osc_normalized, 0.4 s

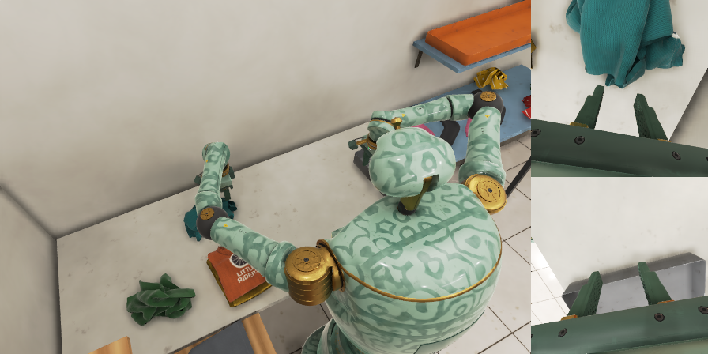R 419 -208 984, 1 1 -100, 100 -4 1, 50. L 615 292 906, 0 0 -100, 100 -3 0, 42. Base. Camera -216 424 1914, 62 -22 -75, -40 -91 -6

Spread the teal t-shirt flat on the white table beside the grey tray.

[-0.096, -0.143, 0.047, 0.003, 0.006, 0.060, 0.08, 0.028, 0.082, -0.059, -0.003, 0.005, 0.046, 0.23, 0.000, 0.000, 0.000]
